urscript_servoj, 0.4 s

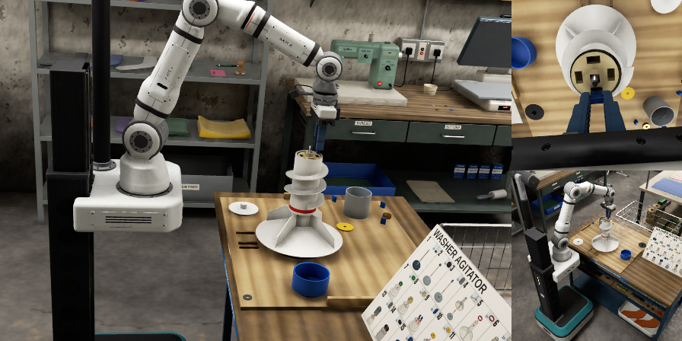R joints 12 15 100 0 64 -12, 542 -102 330, 0 0 -100, 0 100 0, 15. Torso joints 513. Base. Camera 88 -1752 917, 16 91 -37, 99 -13 9
servoj([0.2107, 0.2683, 1.7491, 0.0033, 1.1254, -0.2078])
rq_move(219)
set_torso([0.513])
set_base([0.000, 0.000, 0.0000])

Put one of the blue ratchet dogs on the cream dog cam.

servoj([0.2104, 0.2759, 1.7617, 0.0033, 1.1055, -0.2162])
rq_move(233)
